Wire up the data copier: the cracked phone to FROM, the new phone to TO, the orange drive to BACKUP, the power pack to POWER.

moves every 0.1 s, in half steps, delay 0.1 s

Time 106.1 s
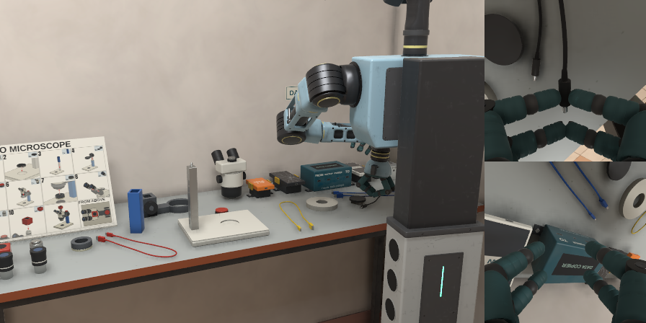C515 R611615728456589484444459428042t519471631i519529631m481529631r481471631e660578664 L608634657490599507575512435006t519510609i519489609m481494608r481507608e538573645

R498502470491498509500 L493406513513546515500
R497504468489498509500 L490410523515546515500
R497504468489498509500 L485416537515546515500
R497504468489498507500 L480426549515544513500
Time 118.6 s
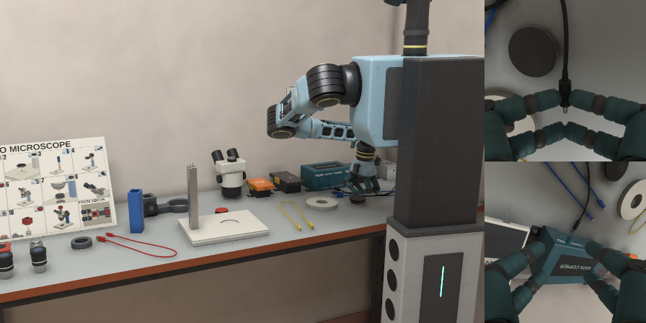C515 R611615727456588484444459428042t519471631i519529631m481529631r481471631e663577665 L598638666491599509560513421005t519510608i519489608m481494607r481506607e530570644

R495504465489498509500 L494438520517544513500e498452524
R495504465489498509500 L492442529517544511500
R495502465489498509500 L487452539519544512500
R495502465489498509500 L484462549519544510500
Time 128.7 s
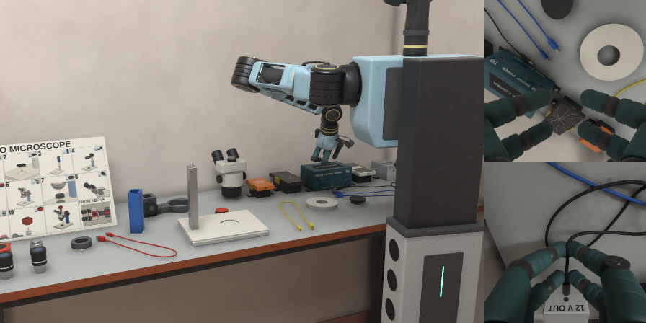C515 R658642733492598519408500461000t519496632i519508632m481510631r481493631e684593649 L572615682503591542441535427025t519521608i519479609m481480609r481520609e504535635

R498498506502498500500
R497498508
R495498508
R495500508
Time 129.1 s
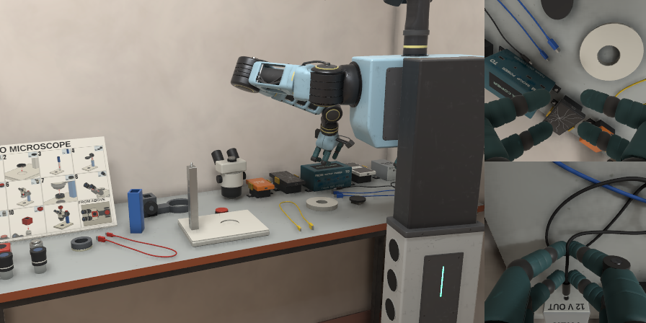C515 R658642734492598519408500461000t519496632i519508632m481510631r481493631e683592650 L572615682503591542441535427025t519521608i519479609m481480609r481520609e504535635

R495502508
R495502508
R495500510
R495498510
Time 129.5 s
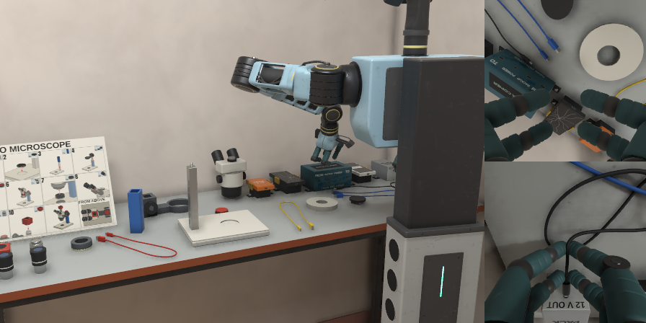C515 R657642736492598519408500460000t519496632i519508632m481510631r481493631e682591651 L572615682503591542441535427025t519521608i519479609m481480609r481520609e504535635

R495498512i500489495m500493497r500507497
R495498512t500509496i500487494m500491496r500509496
R495498514i500486493m500490495r500510495
Rt500510495i500484493m500488495r500512495
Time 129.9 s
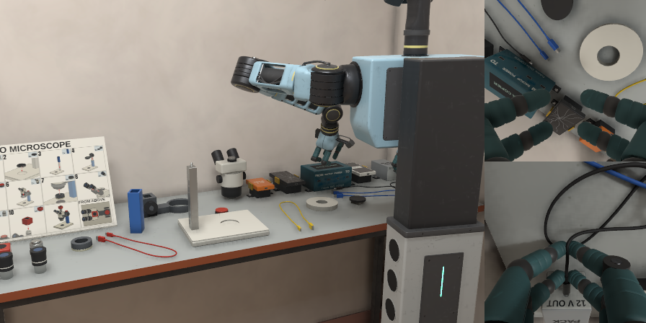C515 R657642737492598519408500461000t519496632i519508632m481510631r481493631e681590653 L572615682503591542441535427025t519521608i519479609m481480609r481520609e504535635

R495498510t500511494i500483492m500487494r500513494
Rt500512494i500482491m500486494r500514493
hold
hold
R493498509
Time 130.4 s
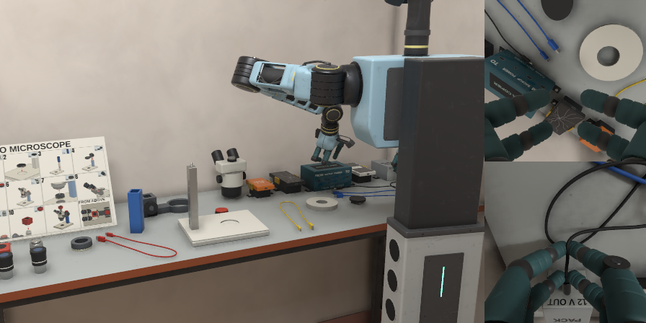C515 R657642737492598519408500460000t519497632i519508632m481509630r481493631e681590653 L572615682503591542441535427025t519521608i519479609m481480609r481520609e505535635

R491498511
hold
R493498511
hold
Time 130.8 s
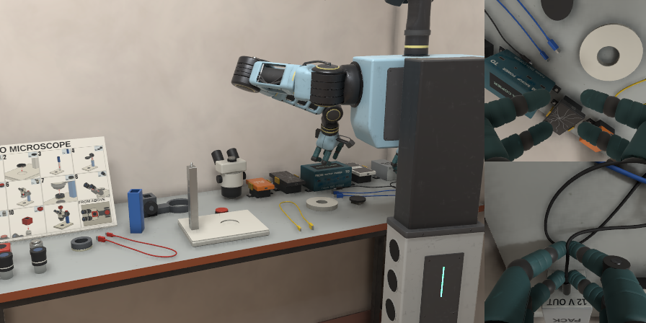C515 R656642738492598519408500460000t519497632i519508632m481509630r481493630e680590654 L572615682503591542441535427025t519521608i519479609m481480609r481520609e505535635

R493498511
hold
hold
R491496513
R491496515
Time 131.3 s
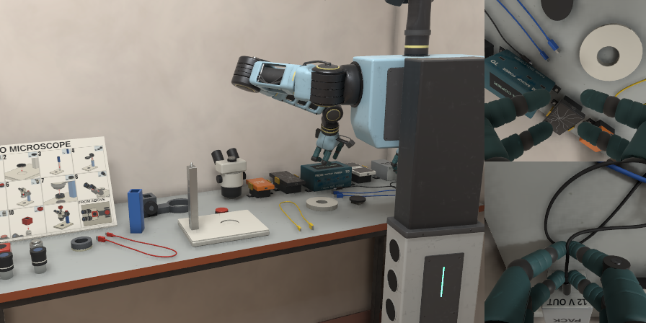C515 R657643738492598519408500460000t519497632i519508632m481509631r481493630e680590654 L572615682503591542441535427025t519521608i519479609m481480609r481520609e505535635

hold
hold
R493496509
hold
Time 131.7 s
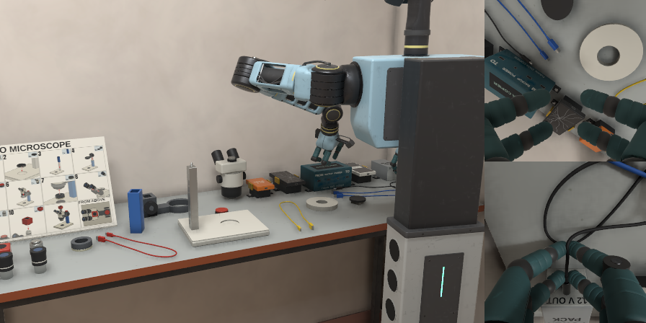C515 R656643739492598519408500460000t519497632i519508632m481510631r481493630e680589655 L572615682503591542441535427025t519521608i519479609m481480609r481520609e504535635

hold
R496496504
R498496500
R500496496502500500500
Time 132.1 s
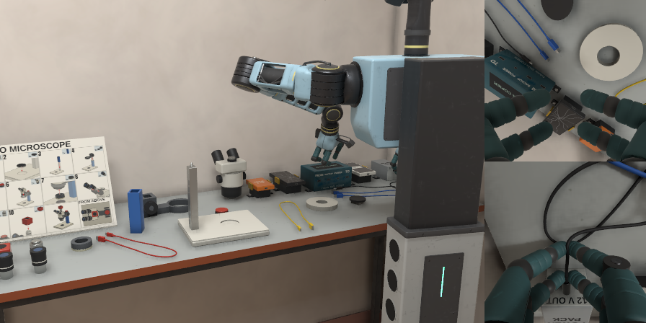C515 R656643739492598519408500460000t519497632i519508632m481509631r481493630e680589654 L572615682503591542441535427025t519521608i519479609m481480609r481520609e504535635

R500496494 L498500498
R500496494
hold
hold
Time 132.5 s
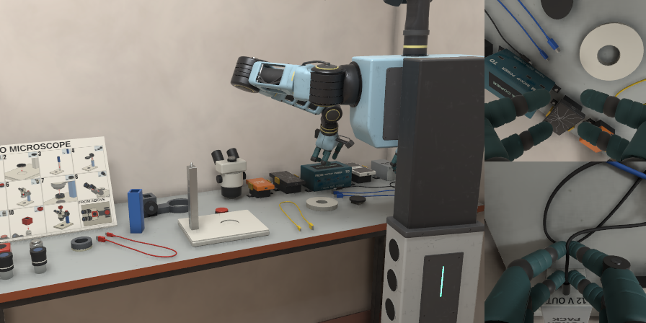C515 R656642738492598519408500460000t519497632i519508632m481509631r481493630e681590653 L572615682503591542441535427025t519521608i519479609m481480609r481520609e504535635

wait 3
Rr500513494
R500492494t500511495i500484492m500488495r500512495
R503470488504500500500t500510495i500484493
R504444480508502503500i500485493m500489495r500511495
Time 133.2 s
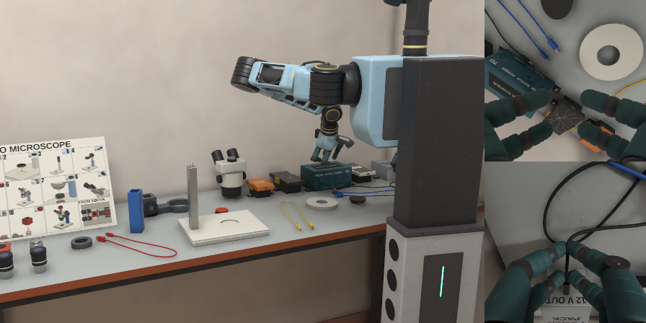C515 R656642738492598519408500460000t519496632i519508632m481509631r481493631e681591653 L572615682503591542441535427025t519521608i519479609m481480609r481520609e504535635

R485426465512502505500e513520469
R460426449510502505500t500508496i500488494m500495497r500506497e499524466
R420456445498502500500t500509496i500486494m500494497r500507497
R390484451486502495500m500493497
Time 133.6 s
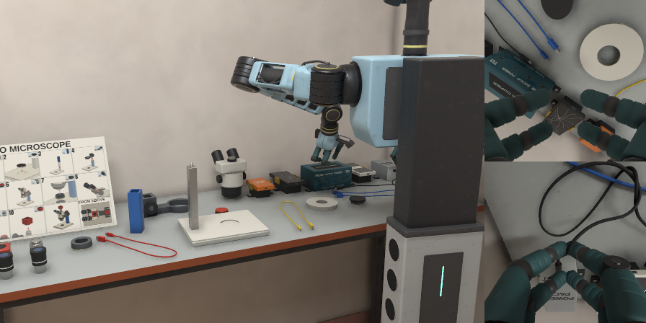C515 R649632732491597524408501462000t518491634i519505632m481507630r481495630e682594648 L572615683503591542441535427025t519521608i519479609m481480609r481520609e504535635

R365504453477500490500
R353510452473500490500
R345516451471500490500t502522491r500508496
R346522449471500490500i500498499
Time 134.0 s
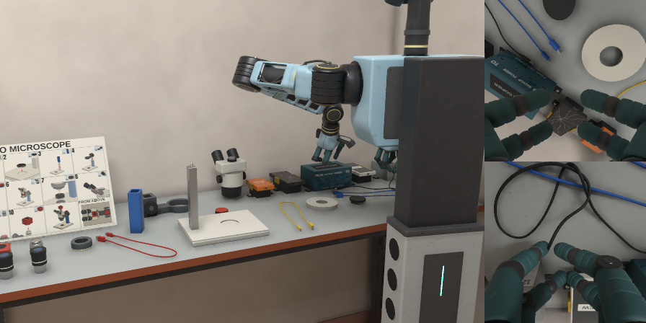C515 R631635727495599511408500461000t518487635i519496627m481507630r481495630e669591653 L573615683502591542441535427025t519521608i519479609m481480609r481520609e504535635

R383532462477502490500t501519492
R429546482485500493500
R472540496490500497500
R494522500496500500500t500510495i500499500m500496499r500504498
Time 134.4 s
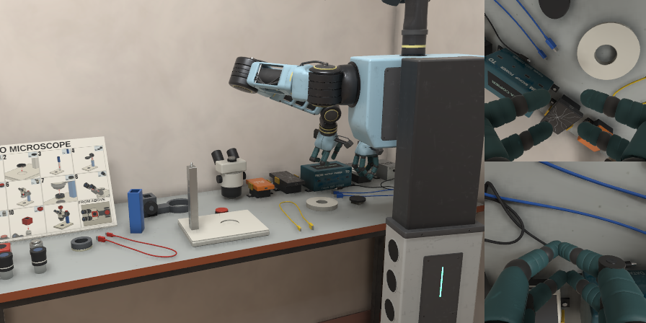C515 R615642722501600500408501462000t518491634i519499628m481507630r481495630e656585657 L571615682503591542441535427025t519521608i519479609m481480609r481520609e504535635

hold
R500498496t500507496i500502502m500499500r500501500
Ri500501501m500498499r500502499
Rm500497499r500503499
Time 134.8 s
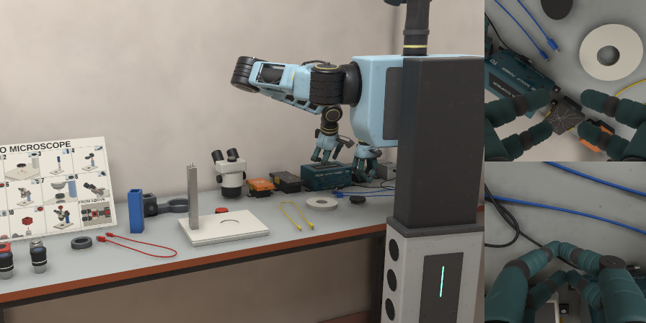C515 R615642722500600500408501462000t518490634i519499628m481508630r481494631e656585657 L571615682503591542441535427025t519521608i519479609m481480609r481520609e504535635

R506500500498504500500i500502500
R516502503494514500500
R526506506490524497500t500507497
R533508509488532497500i500502502
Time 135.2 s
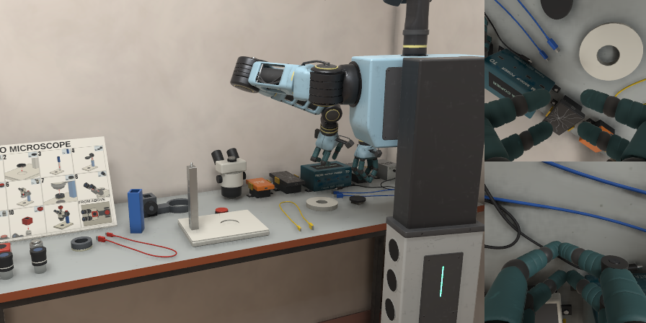C515 R617643723501600496405500469000t518491633i519500627m481508630r481494631e655584658 L571615682503591542441535427025t519521608i519479609m481480609r481520609e504535635

R531516509488530497500t500506497i500502501
R526526506492522497500t501505497i500503501
R516530501496512498500
R508528499
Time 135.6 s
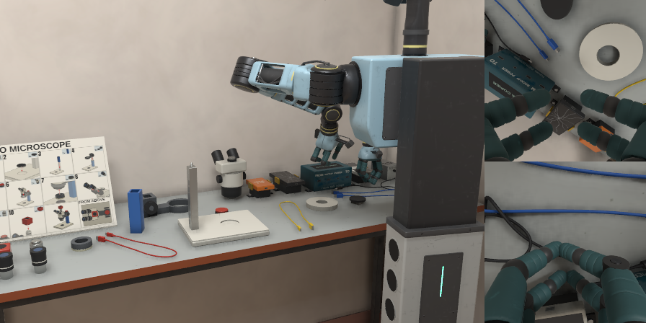C515 R621646724502600492402500481000t518491633i519501626m481508630r481494631e654581661 L571615682503591542441535427025t519521608i519479609m481480609r481520609e504535635

R505518492t500504498
R503508484498498500500i500503501
R502502470494494500500
R502498456488488497500t500503498
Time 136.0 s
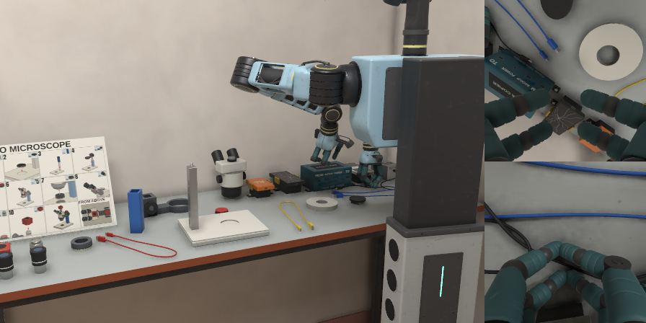C515 R621649723502600491402500480000t518491632i519501626m481508630r481494631e655582660 L571615682503591542441535427025t519521608i519479609m481480609r481520609e504535635

R505498442484484497500t500509498i500500502m500495498r500505498
R507496436484482495500t500511496i500497500m500492496r500508496
R513496435486480497500t500512496i500496500
R519498435488480497500i500495499r500508496
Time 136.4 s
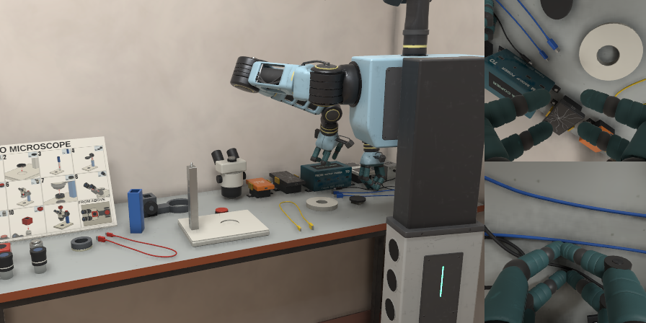C515 R622648713506598483404501471000t518493633i519502627m481507630r481495630e657587656 L571615682503591542441535427025t519521608i519479609m481480609r481520609e504535635

R525498436490482497500
R529500438492486497500t500511495i500494499
R529500438496490498500t500512495
R529500438i500494499
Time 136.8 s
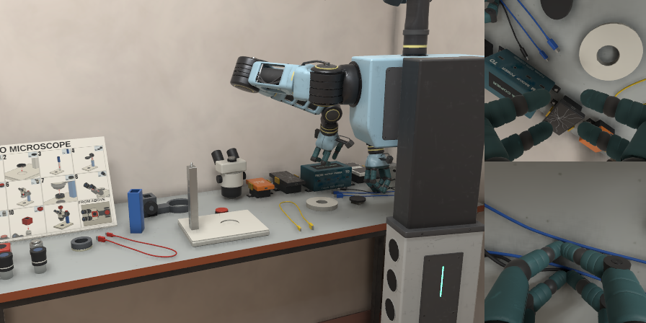C515 R627648702509598480407500462000t518493633i519502628m481507630r481495630e662594649 L571615682503591542441535427025t519521608i519479609m481480609r481520609e504535635

R529498438i500493499
R531500438e530532450
R529500438498500500500t500513494e528530450
R529500438i500493498e528526450
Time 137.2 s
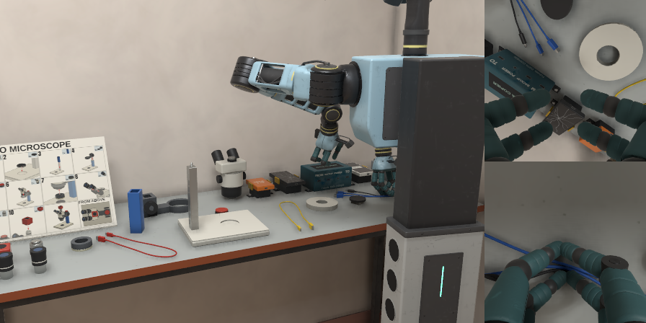C515 R631648693509598480408501462000t518492634i519501628m481507630r481495630e668599640 L572615682503591542441535427025t519521608i519479609m481480609r481520609e504535635

R527500444e528522456
R524500454e523516464
R517500467
hold
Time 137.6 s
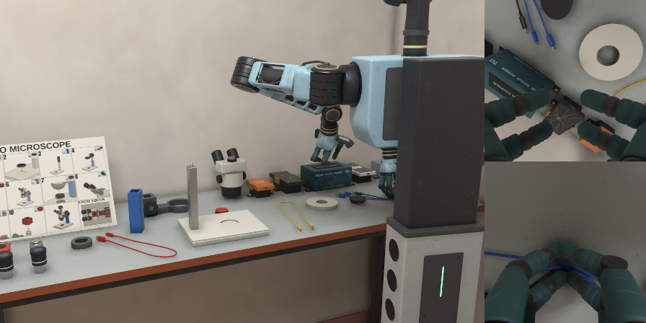C515 R635648685509598480408500462000t518492634i519501629m481507630r481495630e673603633 L572615682503591542441535427025t519521608i519479609m481480609r481520609e504535635

hold
R502500496
hold
hold
hold
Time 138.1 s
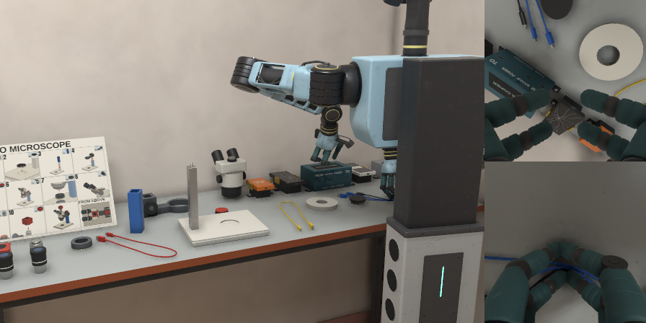C515 R635648685509597480408500462000t518492634i519501629m481507630r481495630e673603633 L571615682503591542441535427025t519521608i519479609m481480609r481520609e504535635

hold
hold
R502500498
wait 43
R502496502504500502500
R500488504512500505500
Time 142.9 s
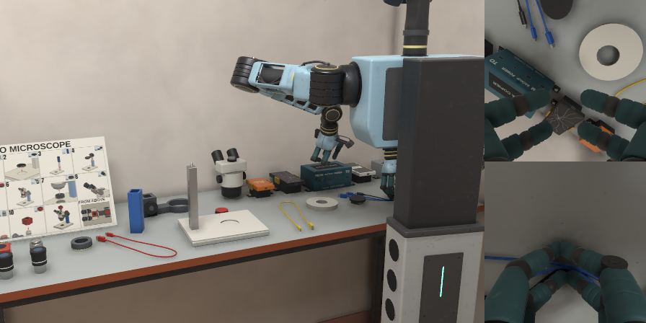C515 R635648685508598480408500462000t518492634i519501629m481507630r481495630e673603633 L571615682503591542441535427025t519521608i519479609m481480609r481520609e504535635

R497472508521498510500
R495454512529496512500
R497442518533492515500
R500436526533488515500
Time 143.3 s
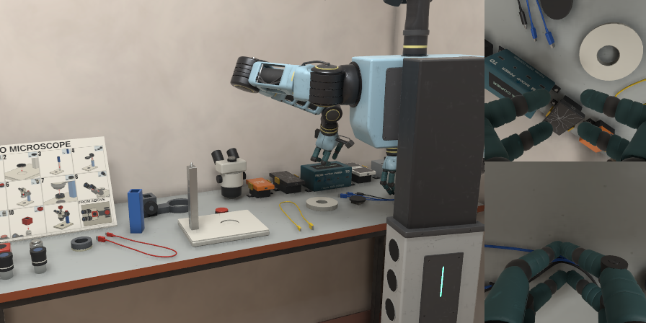C515 R634641688502600496409500459000t518492634i519501629m481507630r481495630e677604630 L572615682503591542441535427025t519521608i519479609m481480609r481520609e504535635

R505440541529482514500t501507496i500498500m500498499r500502499
R508446555525478514500t500506496i500500501m500499499r500501499
R509452565521474514500t500506496i500499500m500498499r500502499
R511456567519474512500i500499500
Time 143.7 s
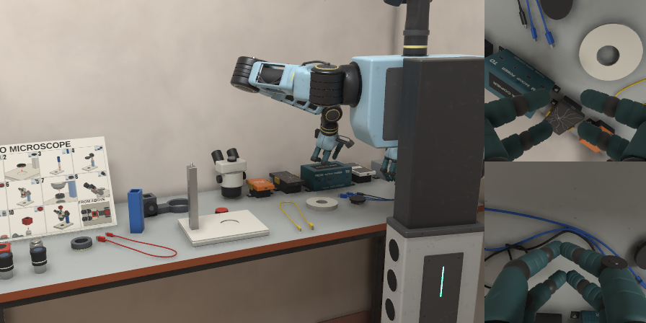C515 R635633695495599509413500450000t518491633i519501629m481508630r481494630e681603632 L572615682503591542441535427025t519521608i519479609m481480609r481520609e504535635

R509460561517476509500t500506497i500500499
R508466549515480509500i500501500r500503499
R508478531
R503488514t500505498
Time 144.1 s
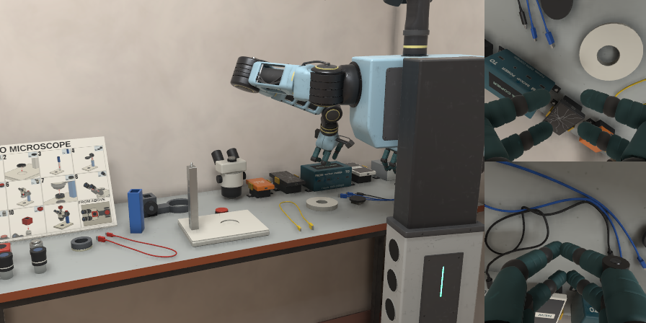C515 R636628705488598516420500440000t518491633i519502628m481508630r481495630e683600636 L572615682503591542441535427025t519521608i519479609m481480609r481520609e504535635

Ri500501501
hold
Rt500504498
Ri500501500m500497499
Ri500502500 Lt500502503i500498503m500498503r500502503
Lt500511513i500489513m500488513r500512513
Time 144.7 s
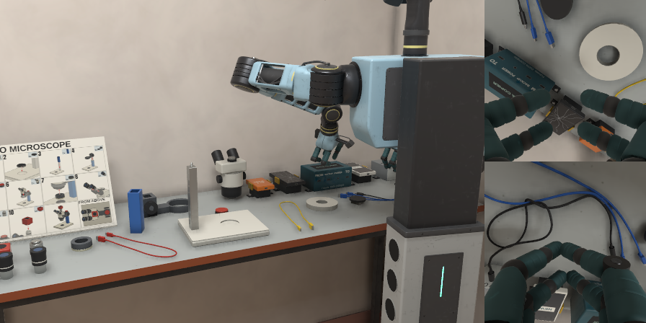C515 R636627705487598516420500440000t518491632i519503627m481508630r481495630e683600637 L572615682503591542441535427028t519522611i519478611m481479610r481521610e504535635

Lt500525521i500472521m500472521r500528521
Rt500503498 Lt500535519i500462519m500462519r500538519
Lt500533509i500467510m500467510r500533510
Li500478502m500478502r500522502
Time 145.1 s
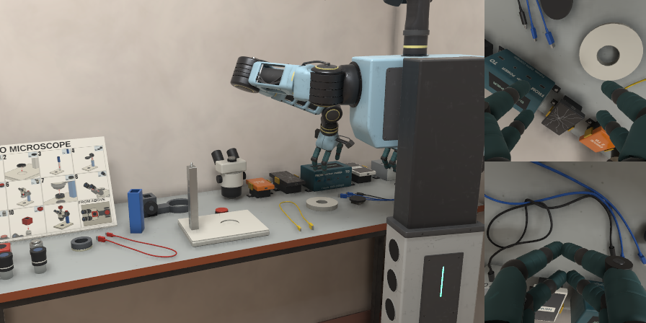C515 R636627705487598516420500440000t518491632i519503627m481508630r481495630e683600637 L572615682503591542441535427105t519561632i519440632m481441631r481559631e504535635

Lt500509499
hold
Ri500501501 Li500499500
L507506507496498502500t500488500i500513500m500513500r500487500e515498515
L522516522490498503500i500513500e535500535
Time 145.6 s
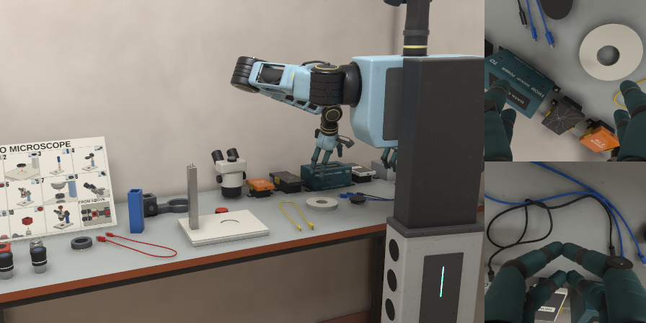C515 R636627705487598516420500440000t518491632i519503627m481508630r481495630e683600637 L572615682503591542441535427112t519566631i519434631m481434631r481566631e505535635

Rt500502499 L541530541482498505500t500489500i500511500m500512500r500488500e562504557
Ri500501501 L559544559473496506500t500489500i500511500m500511500r500488500
L571552570469494506500t500489500i500511500m500512500r500488500
R502500498 L576556576465494505500t500489500i500511500m500512500r500488500
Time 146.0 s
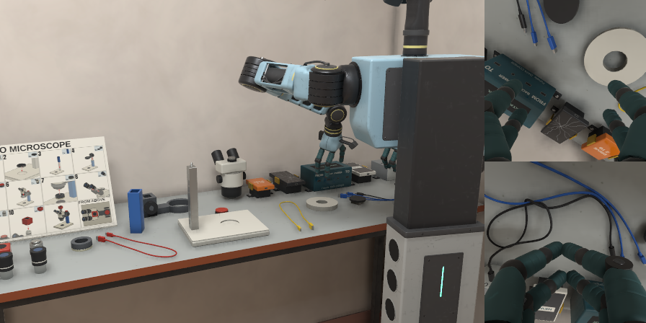C515 R636627705488598516420500440000t518491632i519504627m481508630r481495630e683600637 L578621689499595532442525423084t519549631i519450631m481450631r481549631e517537646

L576562574465494505500t500489500i500511500m500512500r500488500
L573568570465494505500t500489500i500511500m500512500r500488500
L560570555470494504500t500490500i500511500m500510500r500490500
L541564535478494502500t500495500i500505500m500505500r500495500
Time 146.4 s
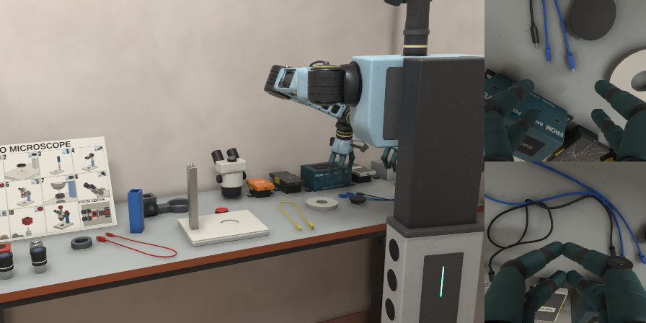C515 R636627705487598516420500440000t518491632i519504628m481508630r481495630e684600637 L590631701495599511444506417057t519535631i519462631m481464631r481535631e538547654

L521548518t500497500i500505500m500504500r500497500
L508528505496498500500t500497499i500504499m500505499r500495499
L500512500t500493498i500510498m500510498r500490498
Rt500503499 Lt500499500i500502500m500501500r500499500
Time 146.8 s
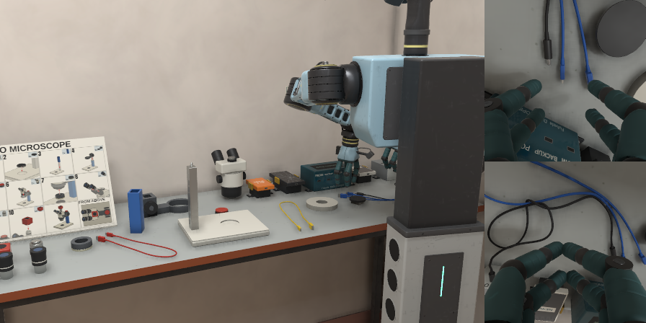C515 R637627705487598516420500440000t518491632i519504628m481508630r481495630e684600637 L594639704494600503446499416045t519530631i519469631m481470631r481530631e546553655

Lm500498501
Lt500503501r500504501
L498500498t500494500i500506500m500506500r500494500
L498508500t500498500i500502500m500503500r500498500
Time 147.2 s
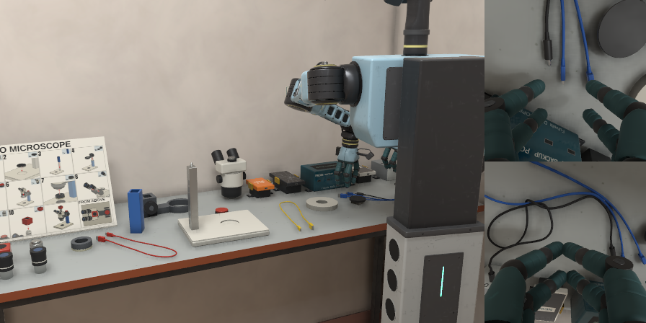C515 R636627705487598516420500440000t518492632i519504628m481508630r481495630e684600637 L594639704494600503446500416041t519529631i519471631m481472631r481528631e546553655

L498518504t500495499i500508499m500508499r500492499
L498526506500502500500t500495500i500505500m500505500r500495500
L500530504i500505500m500505500
L500530502t500496500i500504500m500505500r500496500
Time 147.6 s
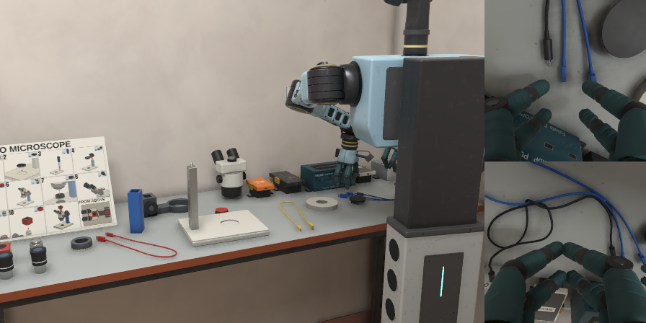C515 R636627705487598516420500440000t518492632i519504628m481508630r481495630e684600637 L593642705494600503446499416029t519523631i519477631m481478631r481522631e548556654

L500530500t500499500i500501500m500501500r500499500
L498526498t500496499i500506499m500506499r500494499
L500520496t500497500i500502500m500501500r500498500
Lt500497499i500504499m500505499r500496499
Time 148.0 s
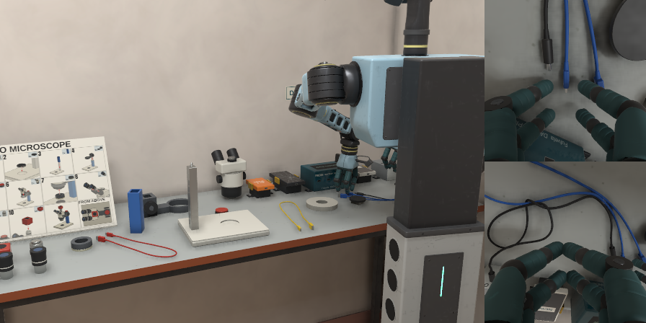C515 R636627705487598516420500440000t518492632i519504628m481508630r481495630e684600637 L593648706494600503445499416020t519519630i519482631m481483631r481518630e550559654

L500504498t500501500i500499500m500499500r500501500
Lt500498500i500505499m500505499r500496499
Lt500495498i500509497m500509497r500491497
Lt500495498
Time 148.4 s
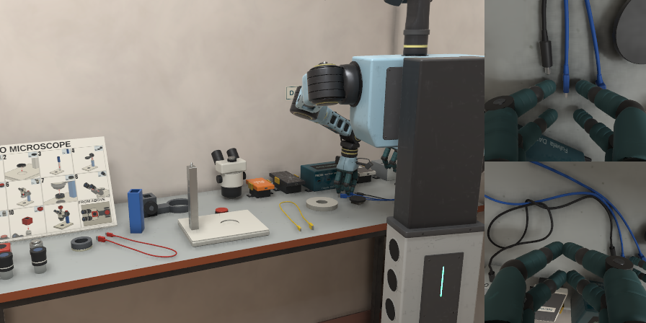C515 R636627705487598516420500440000t518492632i519504628m481508630r481495630e684600637 L594648706494600503445499416017t519517630i519484630m481485630r481516630e550559653

L498498498t500502501i500496501m500495501r500504501
Lr500507503
hold
L498498498
